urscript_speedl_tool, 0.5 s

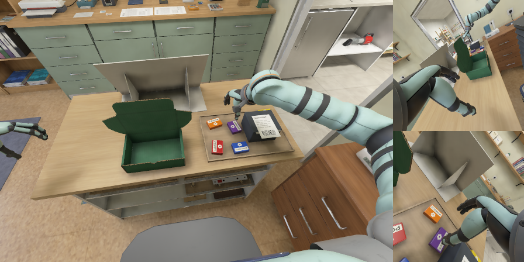R 136 448 443, -1 100 3, -36 -3 93, 66, tips 12 0 105, 18 79 106, 4 79 106. L -474 407 253, 35 94 -3, -73 25 -63, 70, tips 13 2 104, 18 -81 105, 4 -81 105. Base. Head -8 50. Camera 1451, 1 80 61, 100 -1 0

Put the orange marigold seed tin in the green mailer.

speedl(in_tool([0.066, 0.093, 0.119, 0.07, 0.00, -0.02]), a=5) # right
rq_move(35) # right
set_thumb([0.000, 0.000, 0.000]) # right
set_index([0.000, 0.000, 0.000]) # right
set_middle([0.000, 0.000, 0.000]) # right
speedl(in_tool([-0.001, 0.002, 0.000, 0.00, 0.00, 0.00]), a=5) # left
rq_move(33) # left
set_thumb([0.000, 0.000, 0.000]) # left
set_index([0.000, 0.000, 0.000]) # left
set_middle([0.000, 0.000, 0.000]) # left
set_base([0.000, 0.000, 0.000])
set_head([0.00, 0.00])
